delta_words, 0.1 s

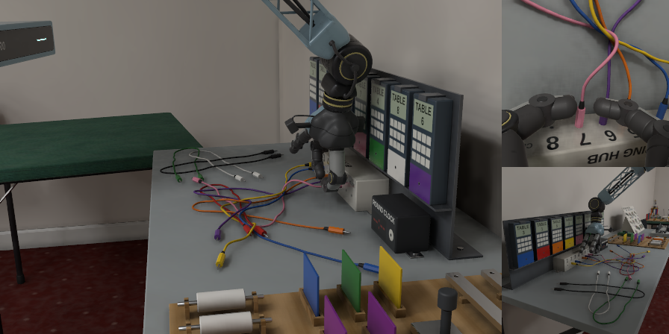R 144 372 1208, -12 96 26, -21 -28 94, 18, tips 0 -21 158, 30 124 157, 0 19 160, -30 120 161. Base. Camera 411, -1 27 96, 100 3 0

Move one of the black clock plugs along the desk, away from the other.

R left 9 up 9 near 1 tipaway 0 close 2t500501500i500501499m500500500r500505496 B500500500
